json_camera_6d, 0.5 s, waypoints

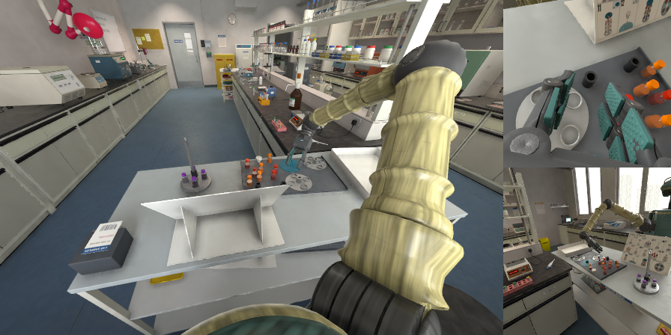R 213 -20 849, -40 92 -3, -82 -34 45, 44. Base. Head -37 36. Camera 606, 0 -81 -59
{"arm": {"position": [0.213, -0.020, 0.849], "rotation": [-0.403, -0.208, -0.891, -0.824, -0.340, 0.452], "gripper": 0.044}, "base": [0.000, 0.000, 0.000], "head": [-0.646, 0.627]}

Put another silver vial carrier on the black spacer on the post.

{"arm": {"position": [0.255, 0.020, 0.864], "rotation": [-0.410, -0.214, -0.887, -0.822, -0.334, 0.461], "gripper": 0.044}, "base": [0.001, 0.000, 0.000], "head": [-0.645, 0.627]}
